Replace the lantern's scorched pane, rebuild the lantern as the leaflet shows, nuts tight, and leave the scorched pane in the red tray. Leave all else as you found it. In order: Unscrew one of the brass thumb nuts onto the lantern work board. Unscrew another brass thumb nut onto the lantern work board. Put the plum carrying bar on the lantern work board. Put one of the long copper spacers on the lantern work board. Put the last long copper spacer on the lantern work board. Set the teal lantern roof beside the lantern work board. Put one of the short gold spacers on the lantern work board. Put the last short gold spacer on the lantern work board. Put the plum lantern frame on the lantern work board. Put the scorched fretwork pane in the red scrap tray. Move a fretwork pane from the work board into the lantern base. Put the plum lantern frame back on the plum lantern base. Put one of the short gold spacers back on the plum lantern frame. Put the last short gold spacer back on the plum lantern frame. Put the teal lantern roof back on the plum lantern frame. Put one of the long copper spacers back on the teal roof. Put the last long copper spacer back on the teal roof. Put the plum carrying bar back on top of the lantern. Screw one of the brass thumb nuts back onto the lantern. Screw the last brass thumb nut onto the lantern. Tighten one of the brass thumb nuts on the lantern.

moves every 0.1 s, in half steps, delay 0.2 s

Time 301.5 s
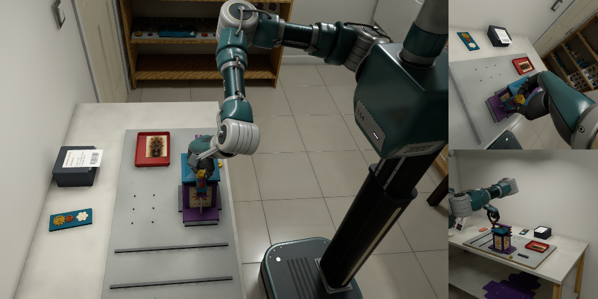C546 R497669393500600499448501585018t515530624i524563625m506562624r490543556l478542551e517595449

R502498500500502500500
R502498498t502513496i498493498m500495498
Rt502510497i498495498m501497499
hold
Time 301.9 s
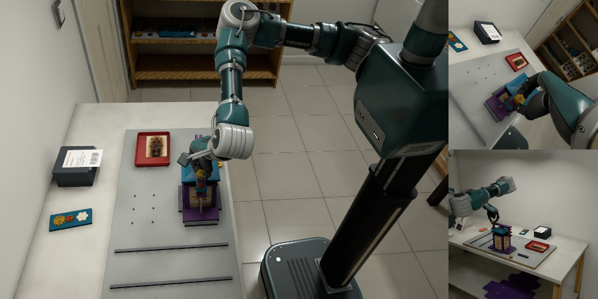C546 R497669393500600499451501587018t515530624i524563625m506562625r490543556l478542551e517595448

Rt502508498i499495499m500497499
R502500498500494500500t501503500i500498500m499498500
R502500498500484500500t500499500i501500500m499500500
R502500498498454500500t500499500i500501500m500501500
R502500498498420500500t500499500i500502500m500502500e507474548
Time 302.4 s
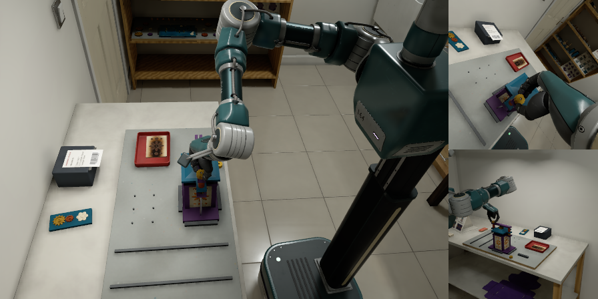C546 R497669393500600499447501585020t514528624i524564625m505562625r490543556l478542551e517595449

R502500500498396502500t500499500
R504500500500386502500e516472583
R504500500500384500500
R504498500498382500500e528490604
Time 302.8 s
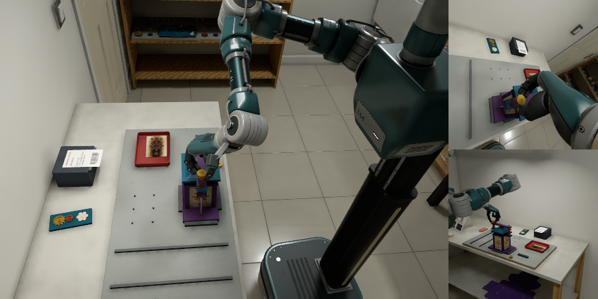C546 R496669393500600499407501536024t514527624i524566625m505564625r490543556l478542551e519590461

R502500500498382500500
R504500500498384500500m500502500r500499502l500499502e535494593
R504500500498398500500
R502498498498416500500e524476536
